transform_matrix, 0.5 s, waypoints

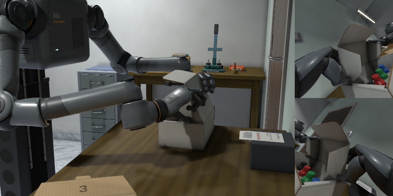R 593 -36 924, 39 73 -56, 41 40 82, 45, tips 16 15 123, 26 77 125, 6 76 125, -13 41 65. L 576 164 925, 48 -67 -57, -47 35 -81, 48, tips 17 -14 124, 27 -80 124, 6 -78 124, -13 -40 66. Base. Camera 870 -1020 1192, -39 89 -22, 92 40 -1
right matrix: -0.824 0.411 0.389 0.593 0.547 0.404 0.733 -0.036 0.144 0.817 -0.558 0.924; gripper: 0.045; thumb: 0.016 0.015 0.123; index: 0.026 0.077 0.125; middle: 0.006 0.076 0.125; ring: -0.013 0.041 0.065
left matrix: -0.743 -0.468 0.478 0.576 -0.653 0.351 -0.671 0.164 0.146 -0.811 -0.567 0.925; gripper: 0.048; thumb: 0.017 -0.014 0.124; index: 0.027 -0.080 0.124; middle: 0.006 -0.078 0.124; ring: -0.013 -0.040 0.066
base: 0.000 0.000 0.000

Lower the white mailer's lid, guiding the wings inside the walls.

right matrix: -0.828 0.392 0.402 0.593 0.546 0.399 0.737 -0.036 0.129 0.829 -0.544 0.920; gripper: 0.044; thumb: 0.017 0.016 0.124; index: 0.026 0.076 0.124
left matrix: -0.747 -0.444 0.494 0.575 -0.652 0.350 -0.672 0.166 0.126 -0.825 -0.552 0.921; gripper: 0.047; thumb: 0.017 -0.016 0.124; index: 0.026 -0.079 0.124; middle: 0.006 -0.077 0.124; ring: -0.013 -0.040 0.064
base: 0.000 0.000 0.001
